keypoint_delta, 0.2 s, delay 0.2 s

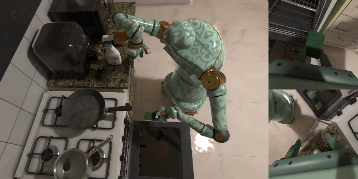R -48 769 587, -4 100 -9, -54 -10 -84, 87. L 47 1198 377, -67 73 11, 10 -6 99, 41. Camera 1715, -7 89 46, 100 8 0

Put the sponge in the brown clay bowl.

R508506504513499491484500514 L482422520513483542482483559
